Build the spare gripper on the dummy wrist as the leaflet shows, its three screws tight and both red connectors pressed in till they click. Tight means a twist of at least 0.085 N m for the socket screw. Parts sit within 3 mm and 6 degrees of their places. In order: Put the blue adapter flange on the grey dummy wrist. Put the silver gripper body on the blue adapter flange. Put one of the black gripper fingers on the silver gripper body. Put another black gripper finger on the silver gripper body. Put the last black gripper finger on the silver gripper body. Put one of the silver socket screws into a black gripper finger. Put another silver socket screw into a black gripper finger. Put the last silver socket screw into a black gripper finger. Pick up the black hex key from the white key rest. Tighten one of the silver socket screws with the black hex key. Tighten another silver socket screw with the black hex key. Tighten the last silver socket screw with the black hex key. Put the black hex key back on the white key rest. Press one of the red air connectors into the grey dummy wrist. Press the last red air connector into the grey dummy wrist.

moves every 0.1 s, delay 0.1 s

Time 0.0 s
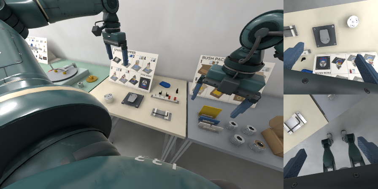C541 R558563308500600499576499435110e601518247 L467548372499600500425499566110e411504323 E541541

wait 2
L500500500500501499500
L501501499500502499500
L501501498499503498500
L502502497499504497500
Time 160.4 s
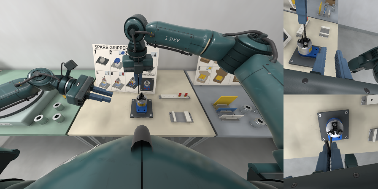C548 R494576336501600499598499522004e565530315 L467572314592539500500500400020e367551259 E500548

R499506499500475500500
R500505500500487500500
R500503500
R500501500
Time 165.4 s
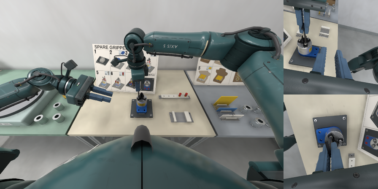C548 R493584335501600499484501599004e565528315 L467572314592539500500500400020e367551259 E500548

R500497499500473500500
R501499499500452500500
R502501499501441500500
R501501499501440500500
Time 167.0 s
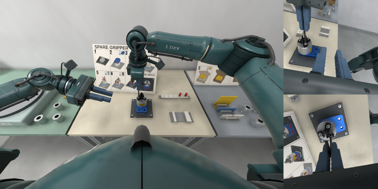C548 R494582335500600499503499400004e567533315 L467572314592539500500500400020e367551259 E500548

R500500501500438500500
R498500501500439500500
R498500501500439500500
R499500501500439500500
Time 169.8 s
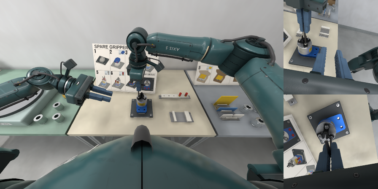C548 R494583335500600500473500404004e567533315 L467571314592539500500500400020e367551259 E500548

R499500499500561500500
R499500499500560500500
R498500500500561500500
R498500500500561500500
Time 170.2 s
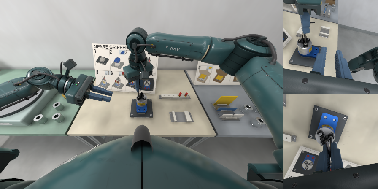C548 R494583334500600500409500460004e567532315 L467571314592539500500500400020e367551259 E500548

R498500500500561500500
R499500501500561500500
R499500501500561500500
R499500501500561500500
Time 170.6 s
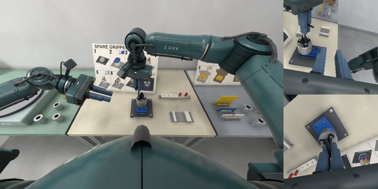C548 R493584334501600500410500545004e566530315 L467571314592539500500500400020e367551259 E500548

R499500501500561500500
R499500502500557500500
R500500501500537500500
hold
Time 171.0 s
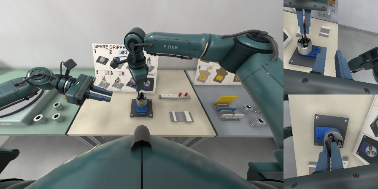C548 R493584335501600500476500597004e565529315 L467571314592539500500500400020e367551259 E500548

R500500500500502500500
hold
hold
R500499500500497500500
R500497500500495500500
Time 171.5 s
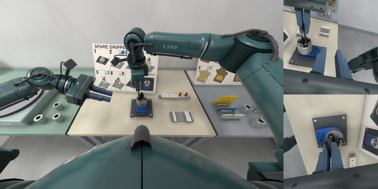C548 R493584335501600500488500599004e565529315 L467571314592539500500500400020e367551259 E500548

R500496500500494500500
R500495500500491500500
R500498499500473500500
R501499499500452500500
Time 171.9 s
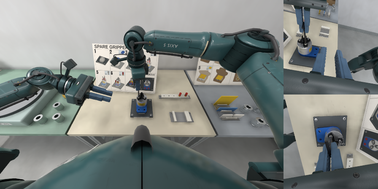C548 R493582335501600500479500598004e565529315 L467571314592539500500500400020e367551259 E500548

R501500498500441500500
R501500499500440500500
R501500500501440500500
R502500500501439500500
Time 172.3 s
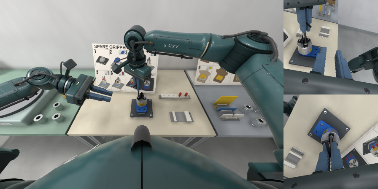C548 R493582334501600500417501556004e566530315 L467571314592539500500500400020e367551259 E500548

R502500500500439500500
R502501500500439500500
R502500500500439500500
R501500500500439500500
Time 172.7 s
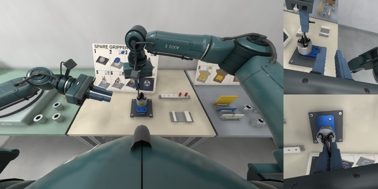C548 R494582334500600500404500472004e567532315 L467571314592539500500500400020e367551259 E500548

R501500501500439500500
R501500502500439500500
R501500502500439500500
R500500501500439500500e500498500
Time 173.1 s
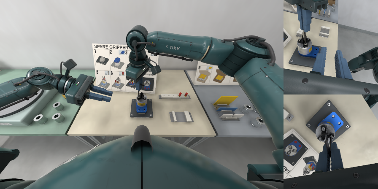C548 R494582335500600500460500408004e567533315 L467571314592539500500500400020e367551259 E500548

R499500501500439500500
R499500502500439500500
R499501501500439500500
R499500501500439500500
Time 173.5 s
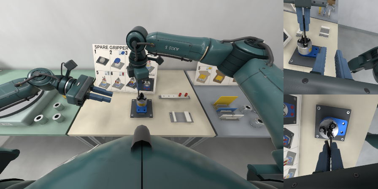C548 R494583335500600499535499406004e567534315 L467572314592539500500500400020e367551259 E500548

R499499501500439500500
R499500501500439500500
R499500501500439500500
R499500500500439500500
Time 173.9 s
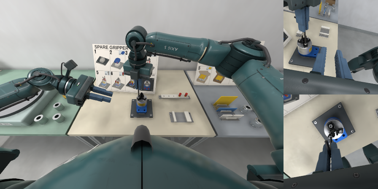C548 R494583336500600499598499479004e566534315 L467572314592539500500500400020e367551259 E500548

R499500499500439500500
R498500499500443500500
R499501500500464500500
R500502500500486500500
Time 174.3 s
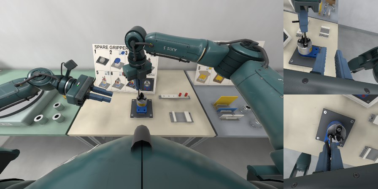C548 R493583335501600499580500560004e565535316 L467572314592539500500500400020e367551259 E500548

R500503500
R500503500500502500500
R500503500500506500500
R501503500500511499500
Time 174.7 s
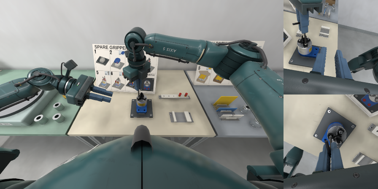C548 R493584335501600499572500569004e565536316 L467572314592539500500500400020e367551259 E500548

R501501500500529499500
R502501501500549499500
R502501501500559500500
R502500500500561500500
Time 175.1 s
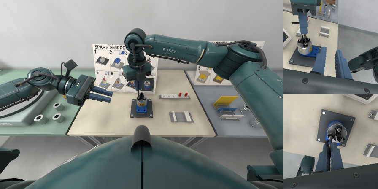C548 R493584336501600499594499535004e565536316 L467572314592539500500500400020e367551259 E500548

R502500500500561500500
R502500499500561500500
R502500499500561500500
R501500499500561499500
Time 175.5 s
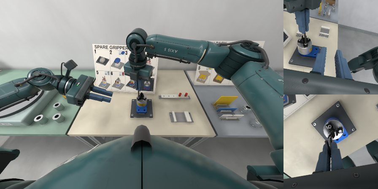C548 R494584335500600499587500450004e566536315 L467572314592539500500500400020e367551259 E500548

R501501499499561499500
R501501499500561500500
R500501498500561500500
R500501498500561500500
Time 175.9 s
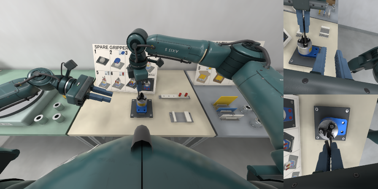C548 R494584335500600499517499401004e567535315 L467572314592539500500500400020e367551259 E500548

R499500499500561499500
R499500499500562500500
R499500499500562500500
R499500499500561500500e499495500
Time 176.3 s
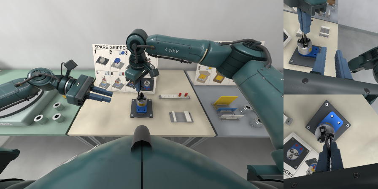C548 R494584334500600500434500424004e567535315 L467572314592539500500500400020e367551259 E500548

R498500500500561500500
R498501500500561500500
R498501500500561500500
R499501501500561500500
